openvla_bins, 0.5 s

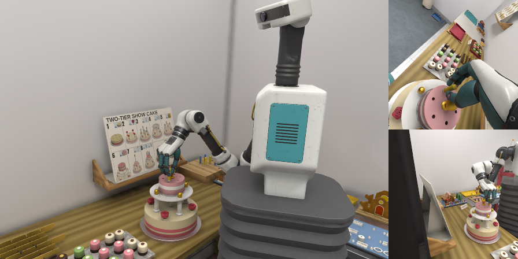R -96 164 1130, -7 97 21, -65 11 -75, 9, tips 15 33 124, 24 58 125, 6 57 125, -11 43 56, -22 42 51. Base. Camera 691, 4 -97 -25

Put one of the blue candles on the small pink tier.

128 104 127 129 132 128 81 128 121 128 128 136 128 128 137 128 128 127 134 129 126 133 128 128 128
